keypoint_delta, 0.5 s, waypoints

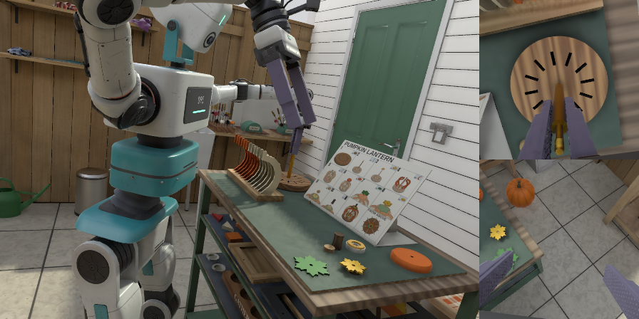R 131 58 640, 46 87 -20, -39 0 -92, 128. L 299 290 1514, 0 100 0, -31 0 95, 17. Base. Camera 459, 4 24 97, 99 -16 0

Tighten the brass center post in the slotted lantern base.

R500500500 L500500500498500513502500487 B500500500
